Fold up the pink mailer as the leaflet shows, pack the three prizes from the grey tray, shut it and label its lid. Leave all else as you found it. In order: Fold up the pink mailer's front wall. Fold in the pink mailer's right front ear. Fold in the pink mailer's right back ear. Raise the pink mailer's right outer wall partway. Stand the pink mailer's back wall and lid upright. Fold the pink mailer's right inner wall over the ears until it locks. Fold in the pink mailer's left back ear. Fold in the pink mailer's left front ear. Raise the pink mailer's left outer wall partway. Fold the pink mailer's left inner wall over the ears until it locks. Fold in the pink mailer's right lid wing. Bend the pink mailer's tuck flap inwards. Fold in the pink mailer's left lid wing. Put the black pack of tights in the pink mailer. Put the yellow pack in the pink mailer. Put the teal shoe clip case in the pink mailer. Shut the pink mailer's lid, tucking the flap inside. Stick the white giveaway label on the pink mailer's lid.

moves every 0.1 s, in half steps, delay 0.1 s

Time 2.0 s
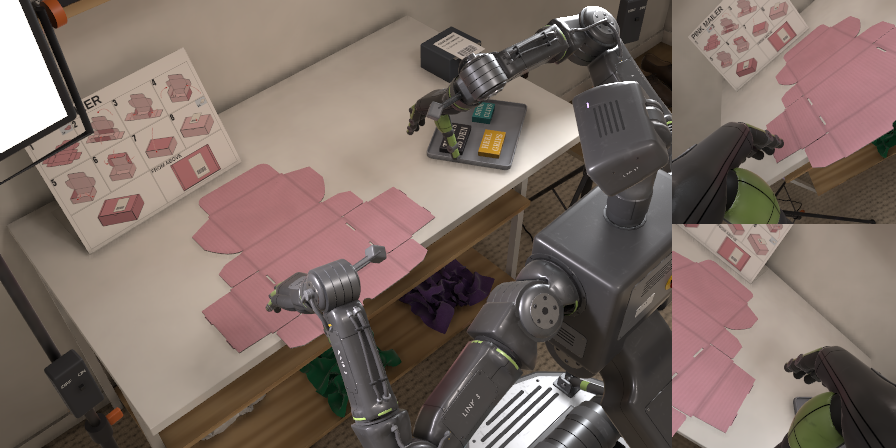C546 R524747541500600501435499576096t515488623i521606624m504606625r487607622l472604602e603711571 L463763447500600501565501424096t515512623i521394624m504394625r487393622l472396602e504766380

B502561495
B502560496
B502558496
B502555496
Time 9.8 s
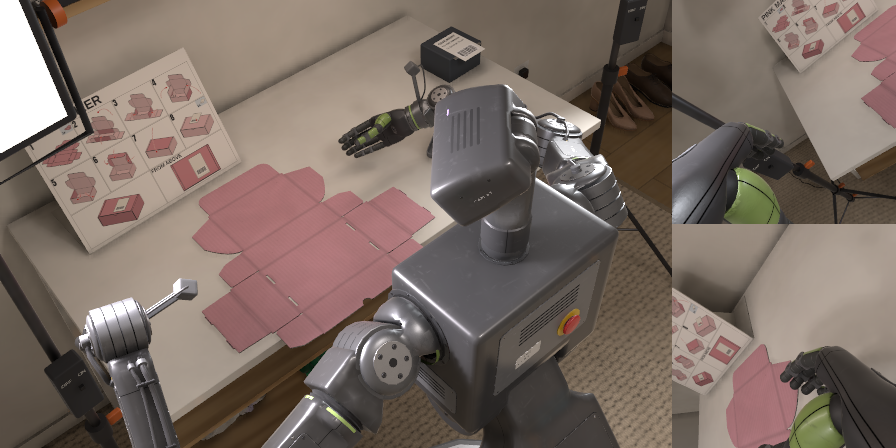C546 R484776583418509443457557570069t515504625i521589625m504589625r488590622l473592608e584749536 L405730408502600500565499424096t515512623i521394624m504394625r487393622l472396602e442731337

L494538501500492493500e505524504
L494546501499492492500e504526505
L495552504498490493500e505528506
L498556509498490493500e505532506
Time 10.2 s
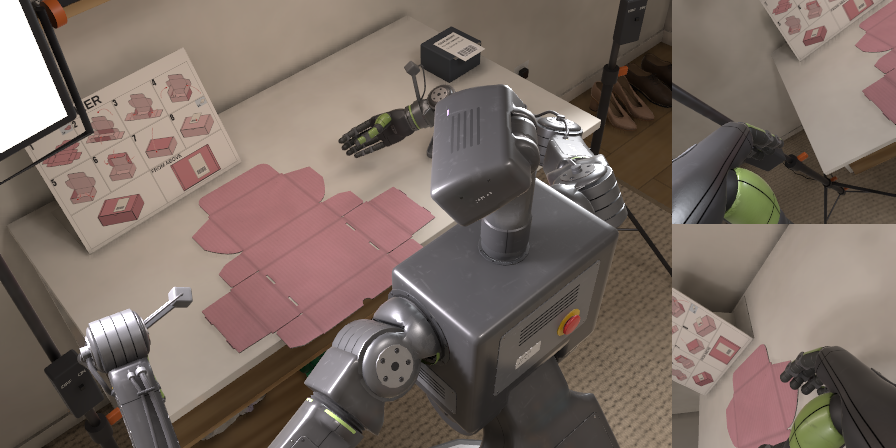C546 R484776583418509443457557570069t515504625i521589625m504589625r488590622l473592608e584748537 L404739408508600499569494428096t515512623i521394624m504394625r487393622l472396602e443736338

L501558516499492492500e503536512
L503564520498492489500e501542518
L507566525497492490500e501544523
L512568531499494492500e503540520
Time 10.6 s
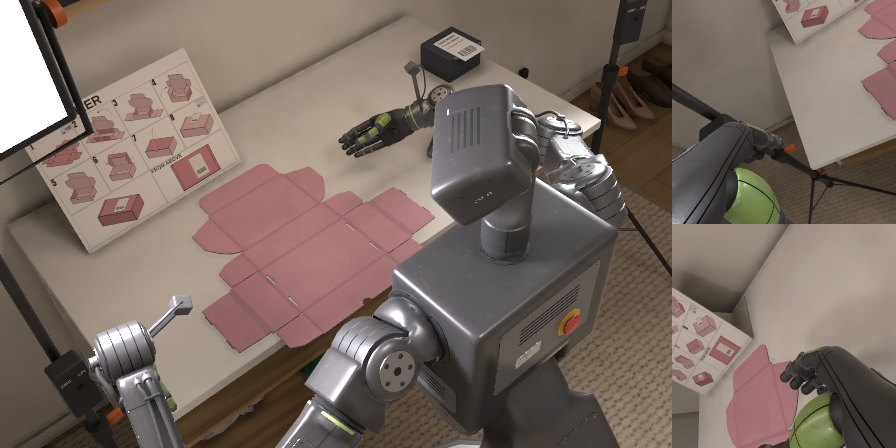C546 R484776583418509443457557570069t515504625i521589625m504589625r488590622l473592608e584748537 L404752412515599498573487433096t515512623i521394624m504394625r487393622l472396602e444743341

L516566539499496492500e501542526
L521566545499498492500e498544533
L525564553499500492500e497544538
L530560560499502494500e496544542
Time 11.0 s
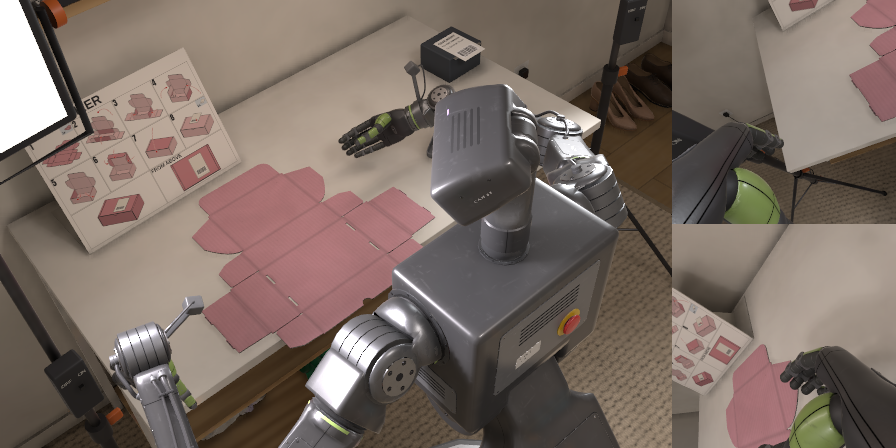C546 R484776583418509443457557570069t515504625i521589625m504589625r488590622l473592608e584748537 L408767421522598497574481435096t515512623i521394624m504394625r487393622l472396602e443753346

L536554566501506496500e495542546
L542550571501508496500e494540548
L546544576501508498500e493536552
L552538578502510501500e493534557
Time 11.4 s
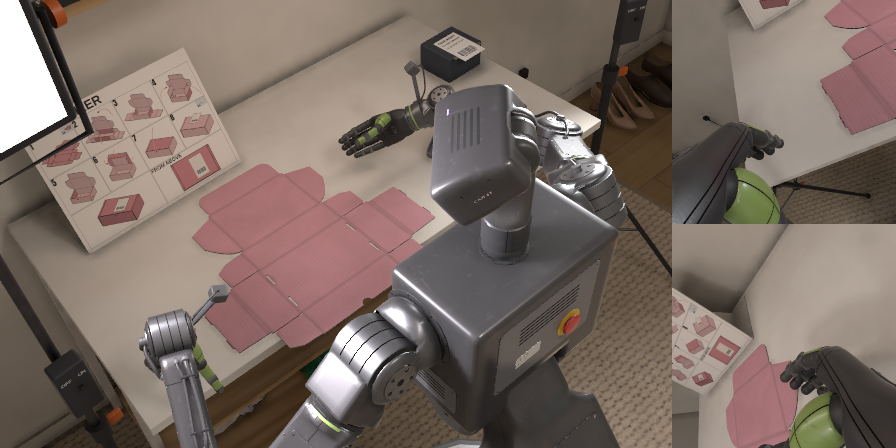C546 R484776583418509443457557570069t515504625i521589625m504589625r488590622l473592608e584748537 L416778436525597495570478432096t515512623i521394624m504394625r487393622l472396602e442762357

L554532578502512504500
L557524577502514504500
L558518576504514505500
L558514573505514506500e492514558
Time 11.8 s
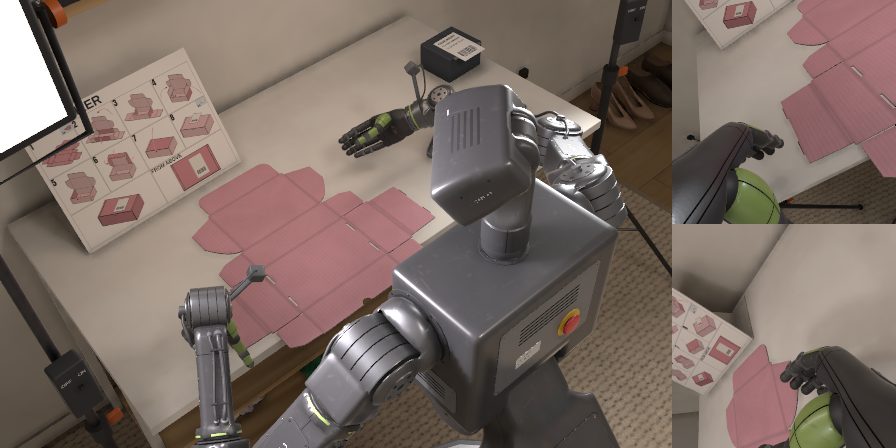C546 R484776583418509443457557570069t515504625i521589625m504589625r488590622l473592608e584748537 L428784454522597494564481426096t515512623i521394624m504394625r487393622l472396602e440768370

L559508568504516508500e489506554
L561504562504516508500e489504554
L560500557506516509500e491502553
L555498551506514509500e491500548
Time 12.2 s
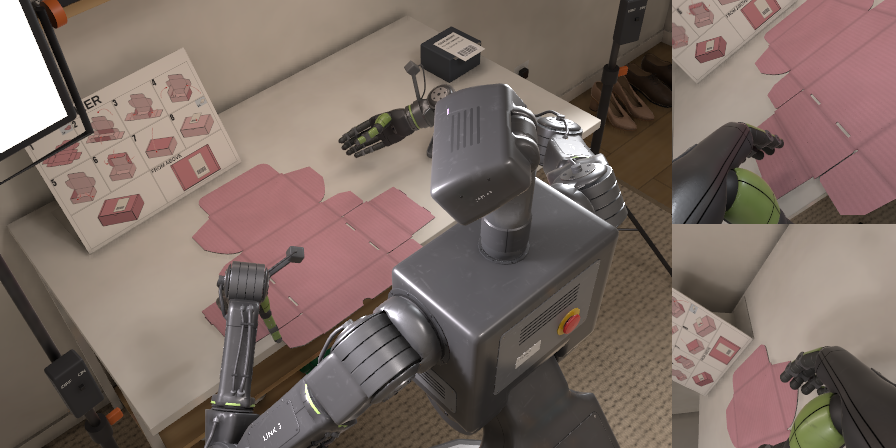C546 R484776583418509443457557570069t515504625i521589625m504589625r488590622l473592608e584748537 L441786469516599494556486418096t515512623i521394624m504394625r487393622l472396602e438770383

L551496545506514509500e493498547
L547496537506514509500e493496542
L543496532506512509500e495496536
L538496526506510509500e496494532
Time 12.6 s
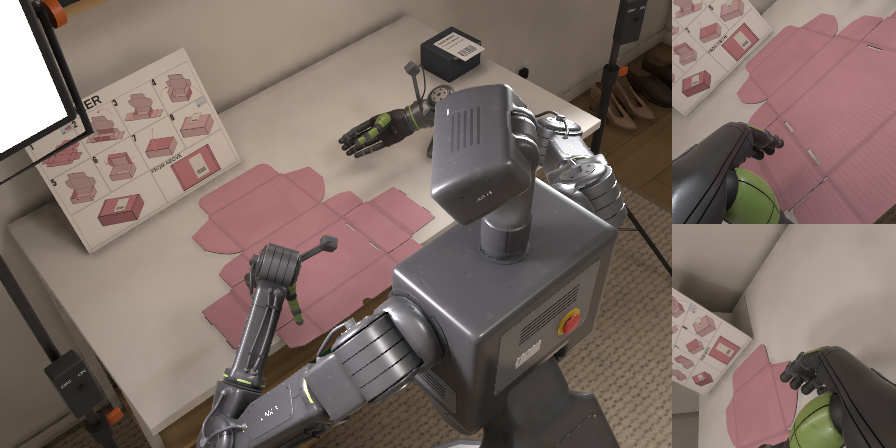C546 R484776583418509443457557570069t515504625i521589625m504589625r488590622l473592608e584748537 L451785479508600497548493412096t515512623i521394624m504394625r487393622l472396602e436770394

L535498521504510508500e496494529
L528498516502508507500e497494525
L520498513504506505500e498496519
L514498508502504504500e498496513
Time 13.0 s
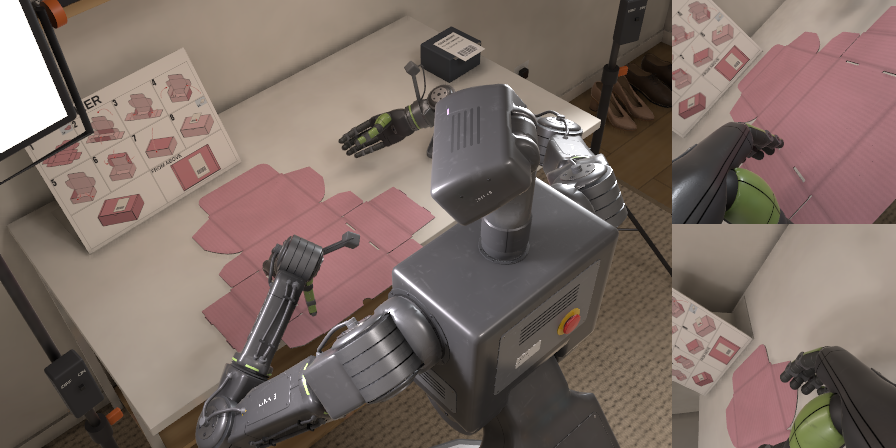C546 R484776583418509443457557570069t515504625i521589625m504589625r488590622l473592608e584748537 L458784484501600499542499409096t515512623i521394624m504394625r487393622l472396602e435769401

L509500504502502501500e498498509
hold
hold
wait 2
L502502497
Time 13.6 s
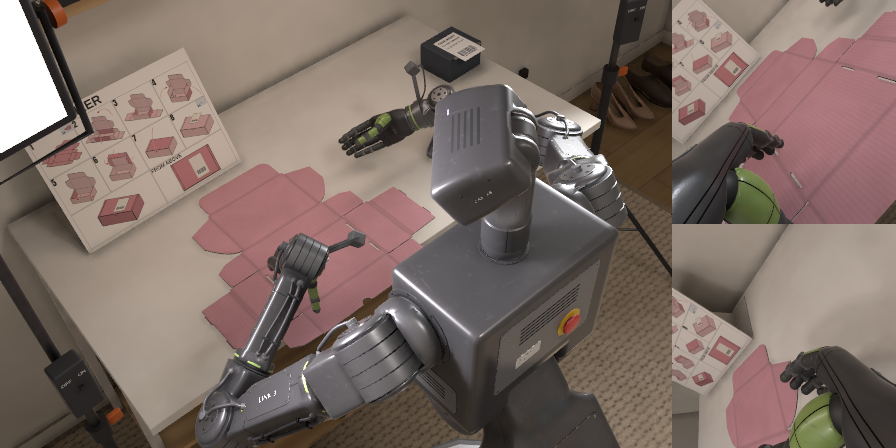C546 R484776583418509443457557570069t515504625i521589625m504589625r488590622l473592608e584748537 L459783485500600500541500409096t515512623i521394624m504394625r487393622l472396602e435768402

hold
hold
L540502527t500498501i500502501m500502500r500502500l500502501
L574502555t500496501i500505501m500505500r500505500l500503502
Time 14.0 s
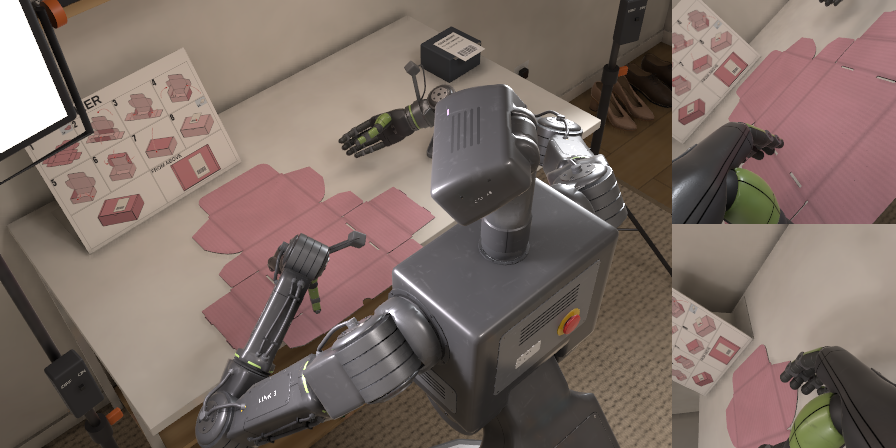C546 R484776583418509443457557570069t515504625i521589625m504589625r488590622l473592608e584748537 L460784485500600500541500409096t515512623i521394624m504394625r487393622l472396602e435768402

L576500559500502503500t500496501m500505500r500505500
L559500544t500495501m500501500l500502501
L533500522t500498500m500502500
Lm500501500r500501500
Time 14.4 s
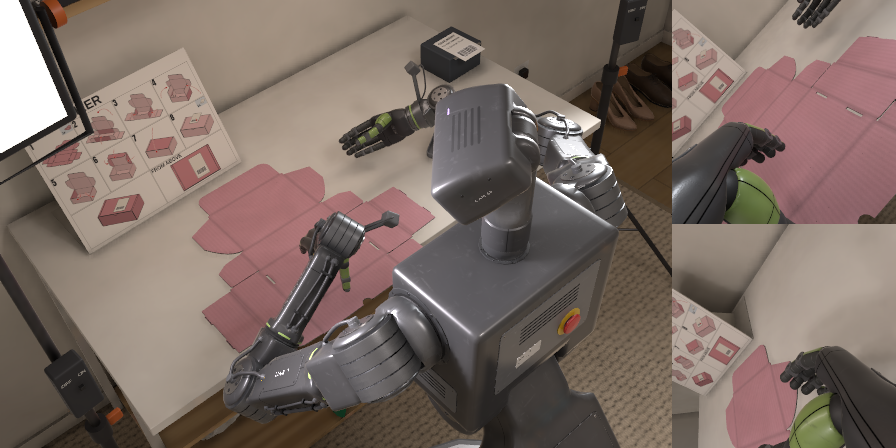C546 R485776583418509443457557570069t515504625i521589625m504589625r488590622l473592608e584748537 L475784497499600500540500408092t515506625i521399625m504398625r488398622l472399604e443772420

hold
L500502497
L500506497
L496530495
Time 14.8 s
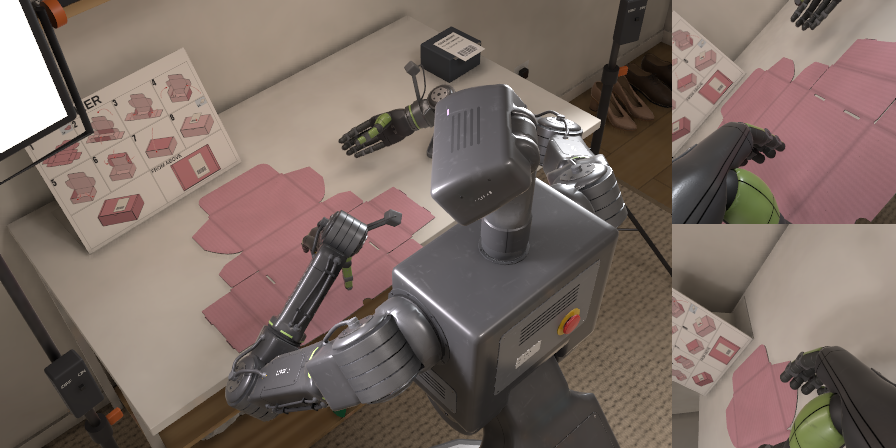C546 R484776583418509443457557570069t515504625i521589625m504589625r488590622l473592608e584748537 L475784497499600500540500408092t515506624i521399625m504399625r488399622l472400604e444772421

L493556492
L490568490500498500500
L492566491502498501500
L496546492510500507500
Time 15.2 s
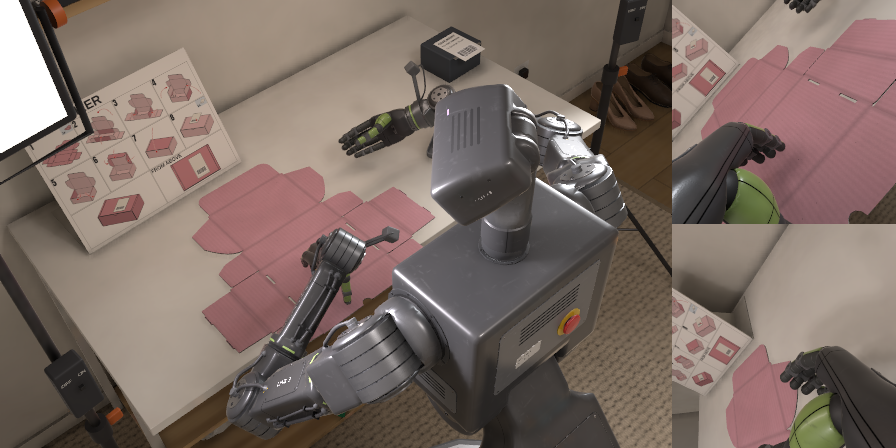C546 R484776583418509443457557570069t515504625i521589625m504589625r488590622l473592608e584748537 L473795496499600500541500409092t515506624i521399625m504399625r488399622l472400604e444775415

L502522494518500513500
L505506494521500515500
L506502492521500515500e501504476
L503502492520500517500
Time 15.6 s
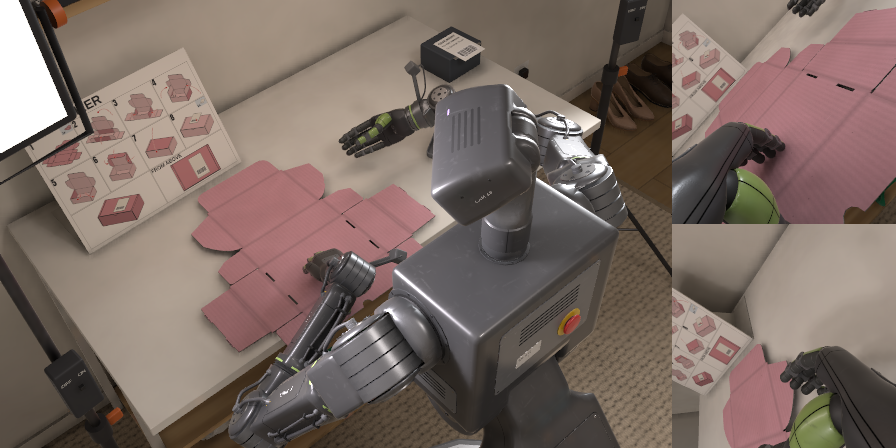C546 R485776583418509443457557570069t515504625i521589625m504589625r488590622l473592608e584748537 L473799495490599512540515409092t515507624i521399625m504399625r488399622l472400604e446778407

L503502492520500517500
L504502491521498515500t500500501
L504502491521500515500
L505504494521500518500
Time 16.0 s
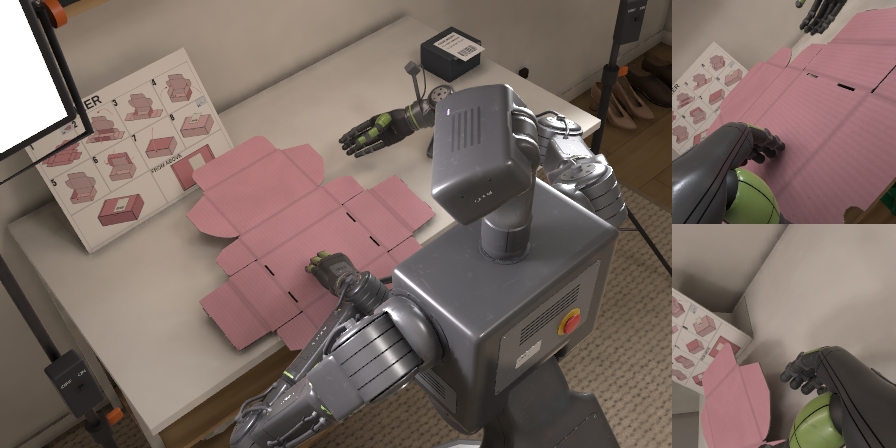C546 R484776583418509443457557570069t515504625i521589625m504589625r488590622l473592608e584748537 L474798494478594526537533413092t515507624i521399625m504399625r488399622l472400604e446779402

L503504492520500517500
L502504494513500510500
hold
hold
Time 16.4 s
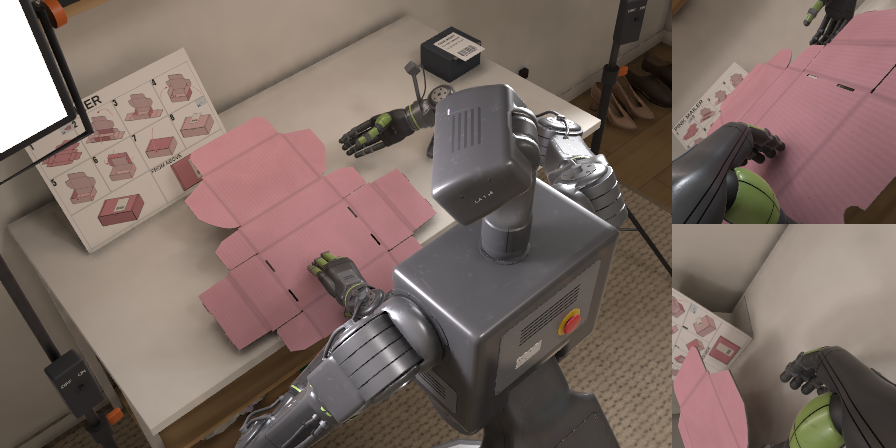C546 R484776583418509443457557570069t515504625i521589625m504589625r488590622l473592608e584748537 L474798494470588536533545417092t515506625i521399625m504399625r488399622l472400604e448781398

R472506481499496502500 Lt500501500
R445508464496492505500
R435508454495488506500
R439506452494486508500 L497506500498498499500
